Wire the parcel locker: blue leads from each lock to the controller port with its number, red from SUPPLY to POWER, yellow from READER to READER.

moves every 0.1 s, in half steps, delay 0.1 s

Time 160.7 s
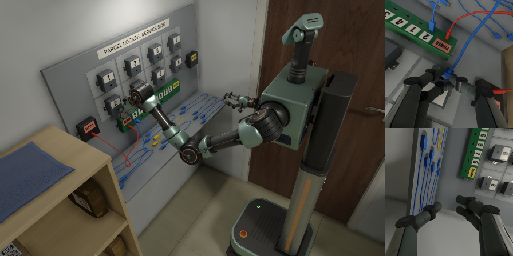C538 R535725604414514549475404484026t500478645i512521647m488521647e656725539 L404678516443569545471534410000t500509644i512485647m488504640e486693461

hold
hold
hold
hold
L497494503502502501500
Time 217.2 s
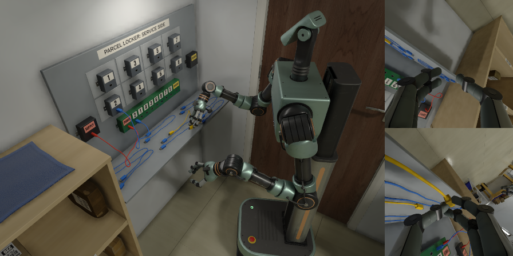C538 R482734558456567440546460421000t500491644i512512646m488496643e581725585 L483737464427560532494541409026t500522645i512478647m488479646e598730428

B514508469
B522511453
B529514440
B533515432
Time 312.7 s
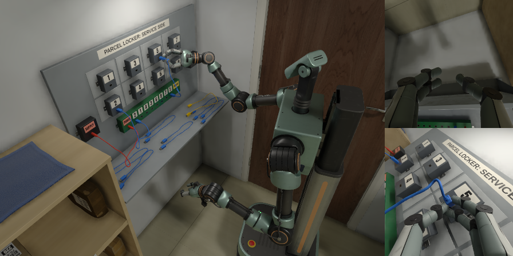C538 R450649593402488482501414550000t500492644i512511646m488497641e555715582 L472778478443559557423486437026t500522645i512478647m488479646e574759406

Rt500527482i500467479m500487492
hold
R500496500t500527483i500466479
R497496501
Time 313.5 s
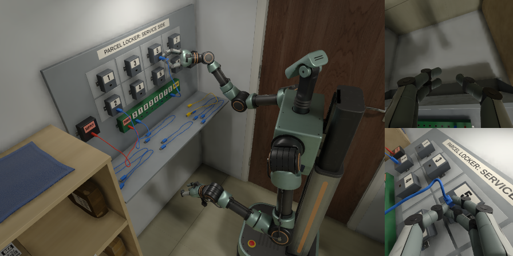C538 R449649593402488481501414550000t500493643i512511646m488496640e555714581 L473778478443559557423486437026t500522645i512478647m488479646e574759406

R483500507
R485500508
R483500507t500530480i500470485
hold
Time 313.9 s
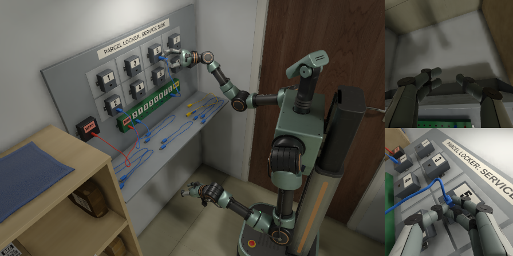C538 R449648594403488481501414550000t500493643i512511646m488496640e554713581 L473778478443559557423486437026t500522645i512478647m488479646e574759406

hold
R484500510
hold
R487500508
R494498504
R503496503500500500500t500523486i500476489m500491495
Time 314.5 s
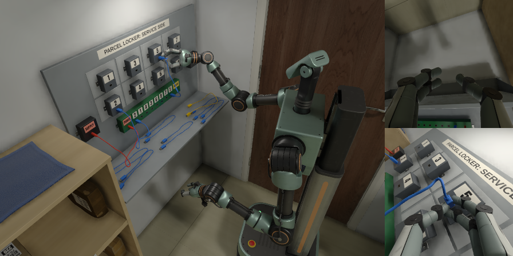C538 R448648594403488481501414550000t500493643i512512647m488496640e554713581 L473778478443559557423486437026t500522645i512478647m488479646e574759406

R504496501t500508496i500491497m500497498
R504494501t500499500i500501500m500501500
R506494500t500498500i500502500m500502500
R512496502t500498500i500503500m500503500
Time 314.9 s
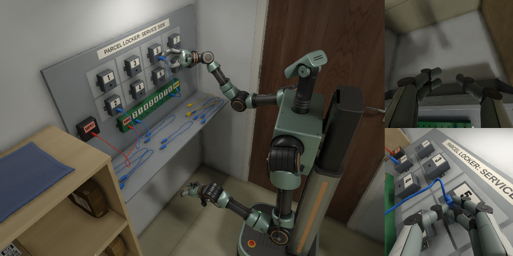C538 R449648594403488481501414550000t500491643i512513647m488496641e554714582 L472778478443559557423486437026t500522645i512478647m488479646e574759406

R521496507t500497499i500504499m500504500
R530496510t500494501i500506500m500515504
R537496514t500493501i500504499m500517505
R537498516t500493502i500503500m500516505
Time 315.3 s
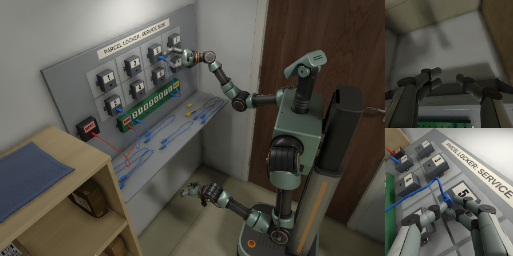C538 R452648595403488481501414550004t500487643i512517647m488501641e556715584 L472778478443559557423486437026t500522645i512478647m488479646e574759406

R523500512m500510503
Rm500506502
hold
Rt500499500
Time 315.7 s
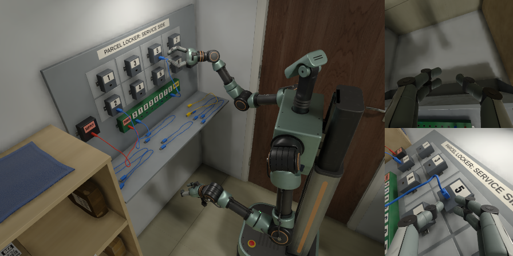C538 R457648598403488481501414550020t500481645i512519646m488517646e560716587 L472778478443559557423486437026t500522645i512478647m488479646e574759406

R505494497m500501500
R518488483507500498500m500501500
R535480465516500495500
R551474447526502490500
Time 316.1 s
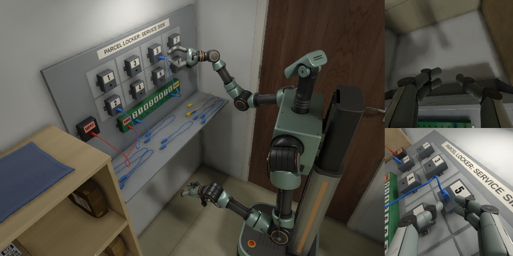C538 R458648597402489481501413549022t500480645i512519646m488518646e560716587 L472778478443559557423486437026t500522645i512478647m488479646e574759406

R560472444532504487500
R558476452532508485500
R550482462533510483500
R540488473531510483500
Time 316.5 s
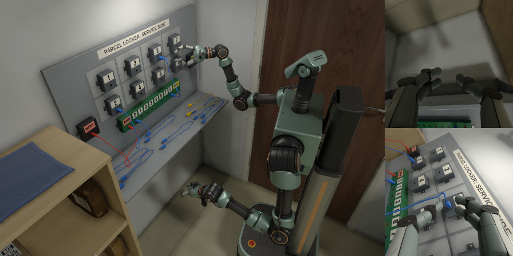C538 R469643586401501483494405530022t500480645i512519647m488519646e558715586 L472778478443559557423486437026t500522645i512478647m488479646e574759406

R534488480529512482500
R524492485523510482500
R514494490517506487500
R506496496509502492500
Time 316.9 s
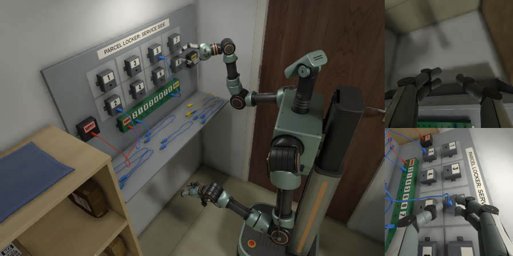C538 R475642582401515492484402512022t500480645i512519647m488519646e552709582 L472778478443559557423486437026t500522645i512478647m488479646e574759406

hold
hold
hold
hold
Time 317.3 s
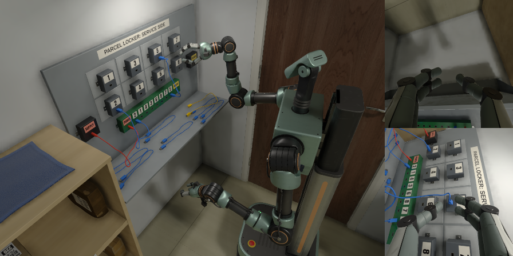C538 R476642582402519494481402509022t500480645i512519647m488519646e551707581 L472778478443559557423486437026t500522645i512478647m488479646e574759406

R503488499e499492497 L501488498e499490504
R503474499e499476497 L501472498e499476504
R503460499e501464498 L502460501e499462504
R504462499e501464498 L503462499e499464504
R504474499e501478498 L503476499e499476504
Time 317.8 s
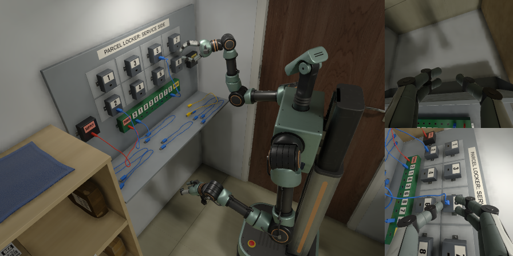C538 R475637582402519494481402509022t500480645i512519647m488519646e551703581 L472773478443559557423486437026t500522645i512478647m488479646e574755406

hold
hold
hold
hold
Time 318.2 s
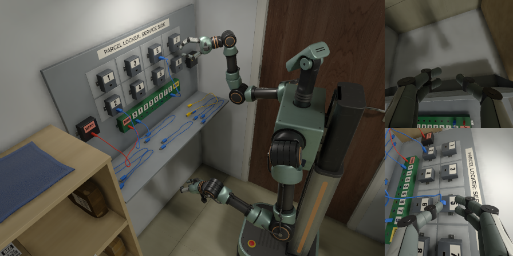C538 R476634582402519494480402509022t500480645i512519647m488519646e551700581 L472771478443559557423486437026t500522645i512478647m488479646e574752406

hold
R503498499 B501503500
B502508501
B503512502
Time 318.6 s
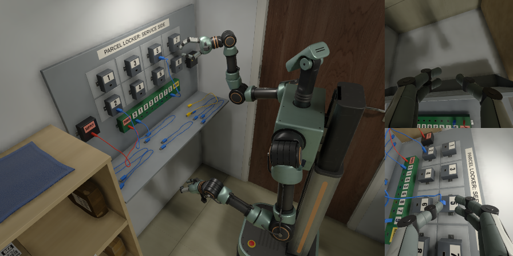C538 R476634581402519494481402509022t500480645i512519647m488519646e551700581 L472770477443559557423486437026t500522645i512478647m488479646e574752406

B502509502
hold
hold
hold
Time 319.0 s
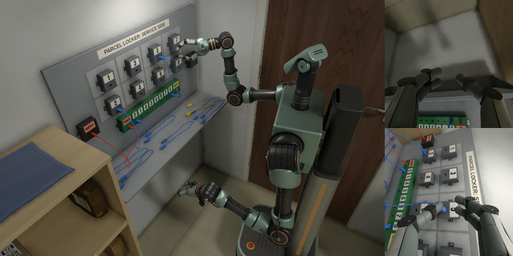C538 R472634577402519493480402508022t500480645i512519647m488519646e548700577 L470771473443559557423487437026t500522645i512478647m488479646e572752403

hold
hold
hold
hold
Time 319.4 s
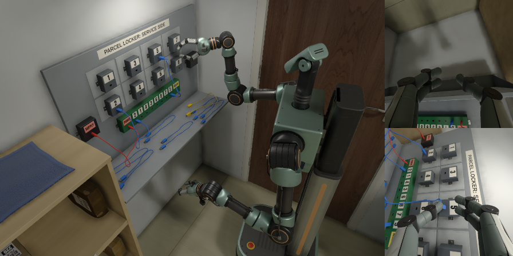C538 R473634578402519493481402509022t500480645i512519647m488519646e549700578 L470771474443559557423486437026t500522645i512478647m488479646e572752403

hold
R502498501506504496500
R501496498514508490500
R499494497520512483500
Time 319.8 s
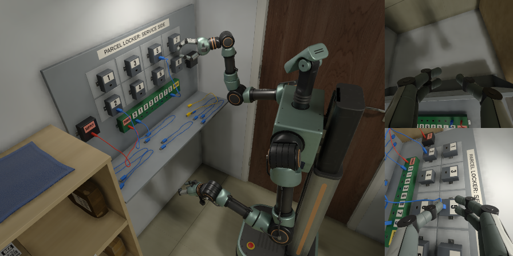C538 R473634578402521495479403507022t500480645i512519647m488519646e548699577 L470771474443559557423486437026t500522645i512478647m488479646e572752403

R496494499525514481500
R493496502526514477500
R492496504525512475500
R487494506526508473500
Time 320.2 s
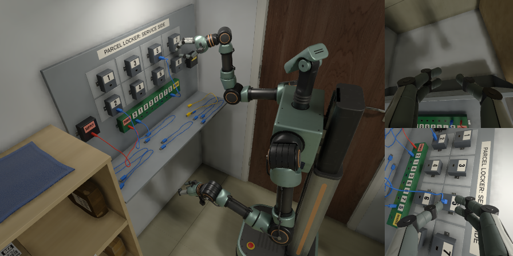C538 R472634579407535509465407493022t500480645i512519647m488519646e542692569 L470771474443559557423486437026t500522645i512478647m488479646e572752403

R485494508526504471500
R480496510524502470500
R475496511524500472500
R473496512524500472500
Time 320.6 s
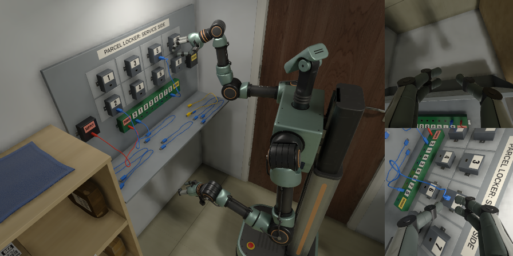C538 R468634581416551519446419478022t500480645i512519647m488519646e538681563 L470771474443559557423486437026t500522645i512478647m488479646e572752403

R470496513524500470500
R470496515524502470500
R470498515524502472500
R470500515523504474500
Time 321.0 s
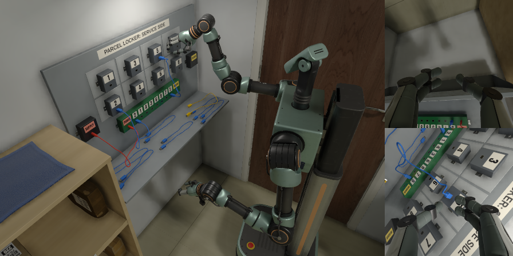C538 R461634584428564528430437466022t500480645i512519647m488519646e536670559 L470771474443559557423486437026t500522645i512478647m488479646e572752403

R470506515525506475500
R472514514523508480500
R479520514518506485500
R486518510509504492500
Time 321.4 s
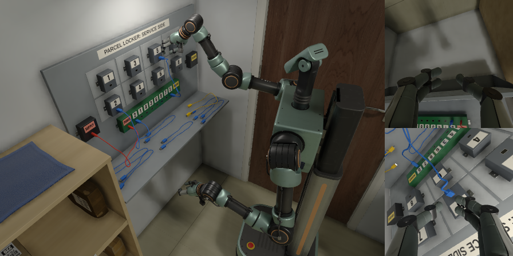C538 R455637587441569542419456460022t500480645i512519647m488519646e537660555 L470771474443559557423486437026t500522645i512478647m488479646e572752403

R493512508505502497500
hold
hold
hold
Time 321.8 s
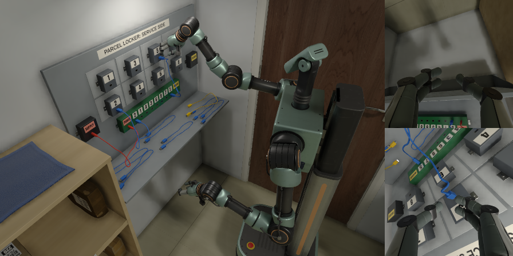C538 R453639589444569545418459460022t500480645i512519647m488519646e536659554 L470771474443559557423486437026t500522645i512478647m488479646e572752403

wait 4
R506500502
hold
hold
hold
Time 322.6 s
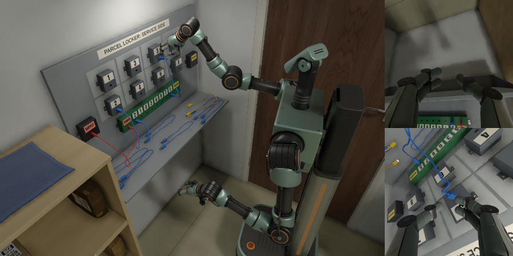C538 R454639589444569545418459460022t500480645i512519647m488519646e536660554 L470771474443559557423486437026t500522645i512478647m488479646e572752403

R499512502
R496526505
R496530507
R496524505
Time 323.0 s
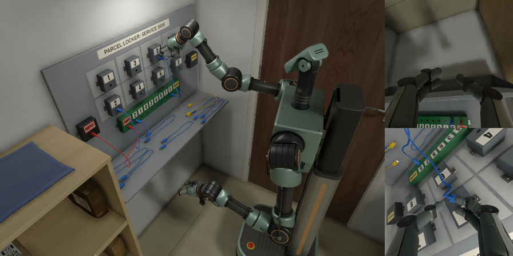C538 R453643589444569545418459460022t500480645i512519647m488519646e536662554 L470771474443559557423486437026t500522645i512478647m488479646e572752403

R499512502
hold
hold
Rt500504500i500495500m500495500
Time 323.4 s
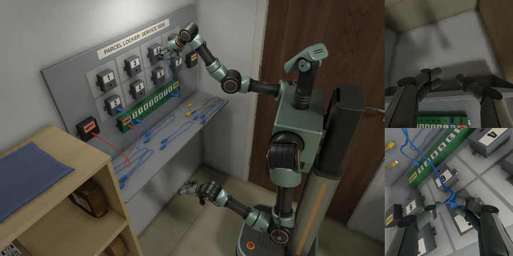C538 R452645590444569545418459460022t500480645i512519647m488519646e536665554 L470771474443559557423486437026t500522645i512478647m488479646e572752403

hold
Rt500504500i500495500
Rt500504500i500495500m500495500
R504498501t500504500i500495500m500495500
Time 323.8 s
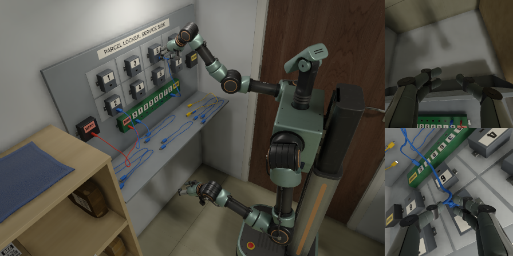C538 R452645590444569545418459460014t500484645i512515647m488514646e536665554 L470771474443559557423486437026t500522645i512478647m488479646e572752403

Rt500504500i500495500m500495500
Rt500504500i500495500m500495500
Rt500504500i500495500m500495500
Rt500504500i500499500m500495500
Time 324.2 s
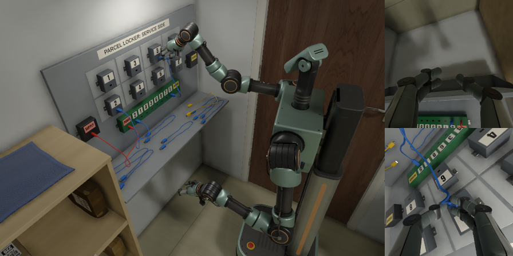C538 R452645590444569545418459460005t500488645i512510647m488509647e536665554 L470771474443559557423486437026t500522645i512478647m488479646e572752403

Rt500505500m500494500
Rt500506500m500493499
Rt500506499m500493499
Rt500508496i500492497m500492496
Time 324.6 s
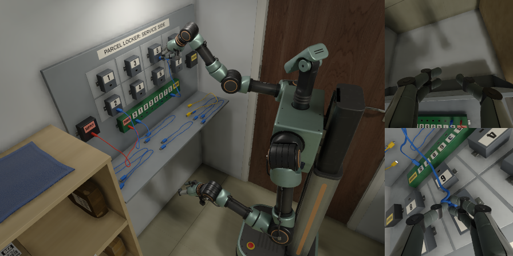C538 R452645590443569545418459460001t500491647i512511647m488506648e536665554 L470771474443559557423486437026t500522645i512478647m488479646e572752403

Rt500522488i500480492m500482491
Rt500532478i500471485m500474484
Rt500533476i500468482m500474484
hold
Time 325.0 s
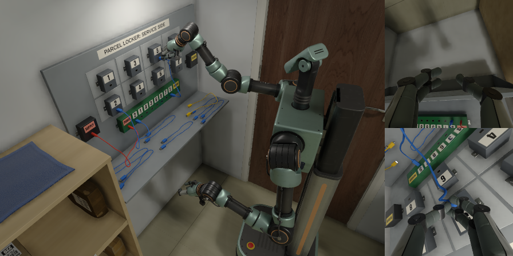C538 R452645590444569545418459460000t500496644i512509647m488499645e536665554 L470771474443559557423486437026t500522645i512478647m488479646e572752403

hold
Rm500479486
hold
R498500506
R495500509
R492500510
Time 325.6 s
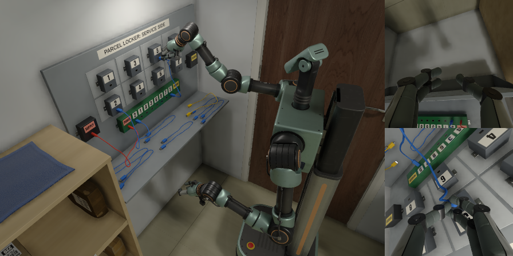C538 R452645589443569544418459459000t500496644i512509647m488497644e536665554 L470771474443559557423486437026t500522645i512478647m488479646e572752403

R490502511
R489500513
R489500513
R486500517i500470482
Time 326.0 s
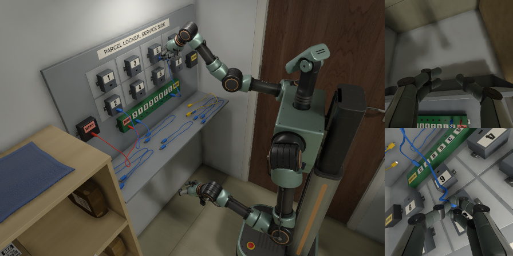C538 R451645589444570544418460459000t500496644i512509647m488496644e536663554 L471770474443559557423486437026t500522645i512478647m488479646e572752403

R486502518
R485504520
R487506521
R489506520
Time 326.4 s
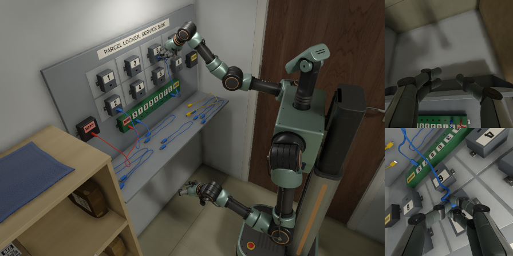C538 R450645590444570544418460459000t500496644i512509647m488496643e536661554 L471770474443559557423486437026t500522645i512478647m488479646e572752403

R487506521
hold
hold
hold
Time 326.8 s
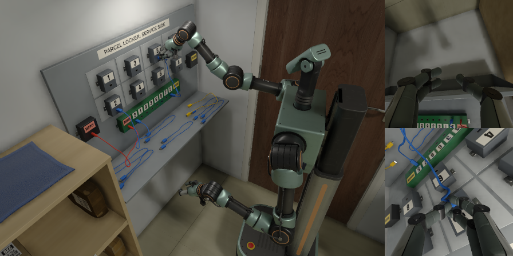C538 R450644590444570544418460459000t500496644i512509647m488496643e536660555 L471770474443559557424486437026t500522645i512478647m488479646e572752403

R496502513t500527481i500472484m500484489
R504498506500500500500t500512491i500486491m500498496
R507498504t500491500i500504498m500517502
R508498502t500481502i500512499m500525503
R508496501t500478503i500514500
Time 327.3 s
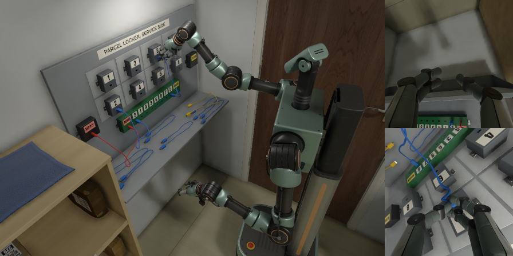C538 R450645590444571543418460459000t500496642i512510646m488500643e536661555 L470771474443559557423487437026t500522645i512478647m488479646e572752403

R509494499t500484503i500514501
R510492495t500494501i500506501
R513490492i500501500
R524476485t500501500i500498500
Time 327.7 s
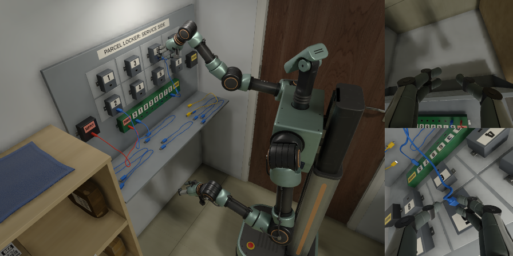C538 R451644590444570544418460460029t500476645i512524647m488521647e536662554 L470771474443559557423486437026t500522645i512478647m488479646e572752403

R540460475501500503500
R557442462504496508500
R568436453505490510500
R569438455509484518500
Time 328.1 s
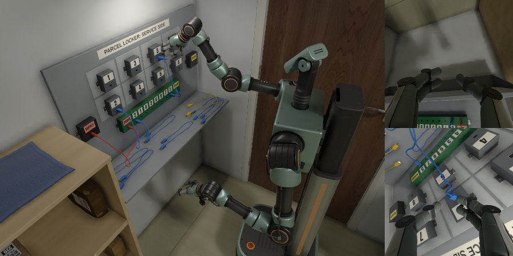C538 R458637585442568544419458458028t500477645i512522647m488522647e536663552 L470771474443559557423486437026t500522645i512478647m488479646e572752403

R562448465512480523500
R552464477510476526500
R547476484508476528500
R547486486507474530500
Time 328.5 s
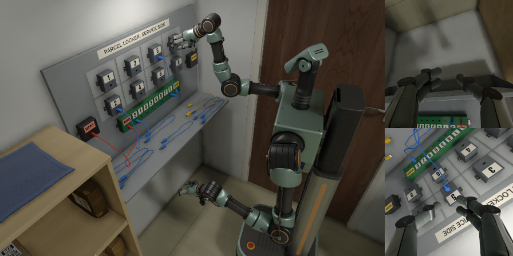C538 R470626577427556539433451445028t500477645i512522647m488522647e535669550 L470771474443559557423486437026t500522645i512478647m488479646e572752403

R545494485505474529500
R546500481503474528500
R550506476501472528500
R555514467502470526500
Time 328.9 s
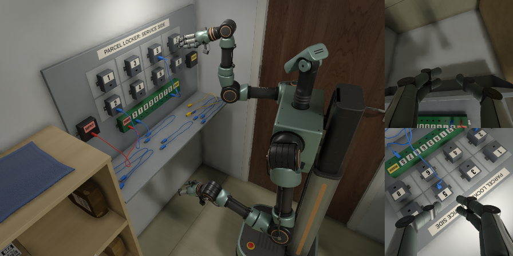C538 R478624573411537526455441432028t500477645i512522647m488522647e535681555 L470771474443559557423486437026t500522645i512478647m488479646e572752403

R559520460501468521500
R567528450505466518500
R570534445506466515500
R570542439505466510500
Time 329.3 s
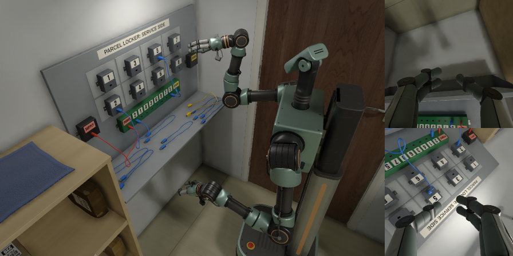C538 R490628565402521506482438424028t500477645i512522647m488522647e539694562 L470771474443559557423486437026t500522645i512478647m488479646e572752403

R569544436506466506500
R558540445506470502500
R543530459504478501500
R524516478502488501500
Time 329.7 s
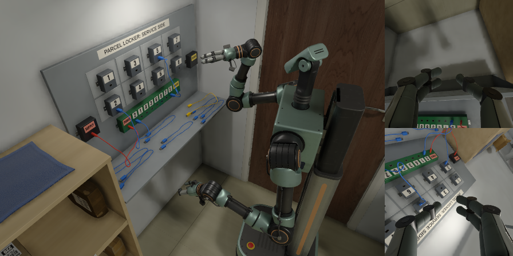C538 R503636552402515485503441419028t500477645i512522647m488522647e546704569 L470771474443559557423486437026t500522645i512478647m488479646e572752403

hold
hold
hold
hold
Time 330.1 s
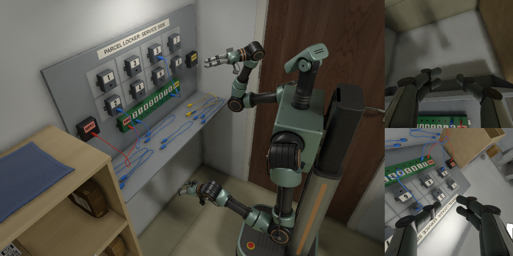C538 R506639549403515480507442419028t500477645i512522647m488522647e548707571 L470771474443559557423486437026t500522645i512478647m488479646e572752403

hold
R500496500
hold
hold
hold
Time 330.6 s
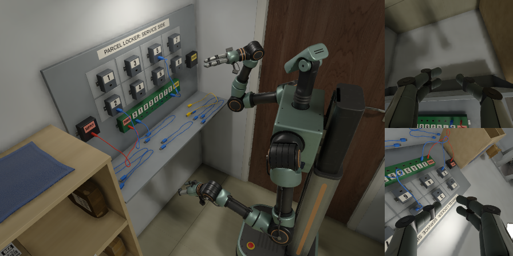C538 R505638549403515480507441419028t500477645i512522647m488522647e548706571 L470771474443559557423486437026t500522645i512478647m488479646e572752403

B501500500
B509499500
B521497500
B529495499
B525496499
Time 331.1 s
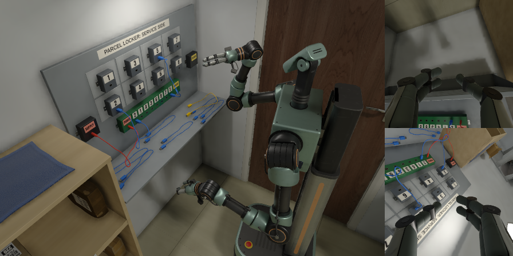C538 R502638551403515480508442419028t500477645i512522647m488522647e545706573 L467770476442559557424486437026t500522645i512478647m488479646e569752405

hold
hold
R523488487
hold
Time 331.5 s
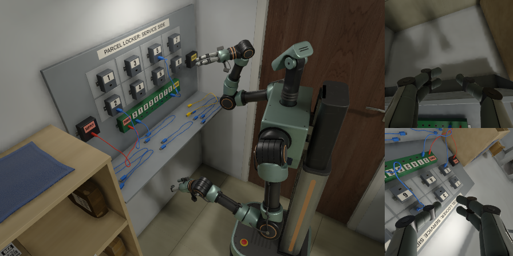C538 R497638555403515480507441419028t500477645i512522647m488522647e539706577 L462771480443559557423486437026t500522645i512478647m488479646e563752408

hold
hold
hold
hold
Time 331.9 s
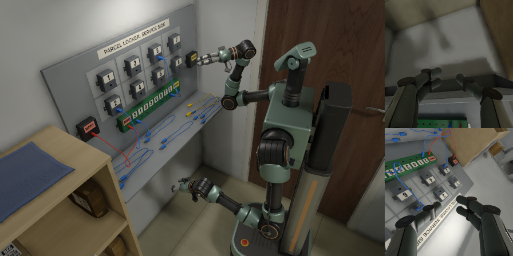C538 R497639555403515480507441419028t500477645i512522647m488522647e540706576 L461771480443559557423486437026t500522645i512478647m488479646e563752408

hold
hold
R497524497504494495500
R494554494508488488500
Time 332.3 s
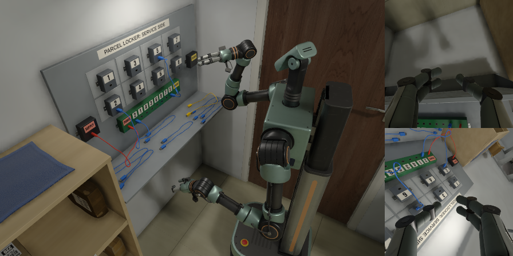C538 R497639554403515480507442419028t500477645i512522647m488522647e539706576 L462771479443559557423486437026t500522645i512478647m488479646e564752408

R492582491514482483500
R494596492516478482500
R497606495516476482500
R501608498513476485500
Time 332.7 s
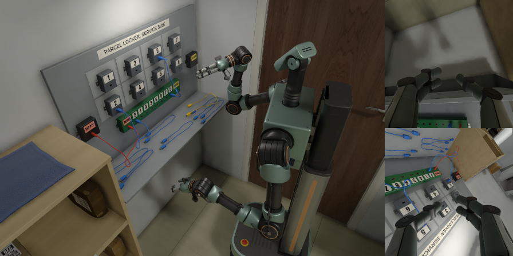C538 R495657552409529470512448415028t500477645i512522647m488522647e546716578 L462771479443559557423486437026t500522645i512478647m488479646e563752408

R506608500509476490500
R508610502509476492500
R510608508506478494500
R509608511502478492500
